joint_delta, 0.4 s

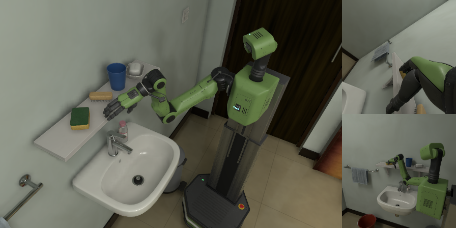R joints 62 21 103 -107 -16, 622 -353 1370, 27 -43 -86, 95 -4 32, 96, tips 15 -12 123, 21 104 125, 4 107 125, -12 107 121. Torso joints 826. Camera 1180 315 2164, -60 -43 -67, -62 78 7

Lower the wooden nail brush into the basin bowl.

R595573398472391499t500501500i500501500m500499500r500500500
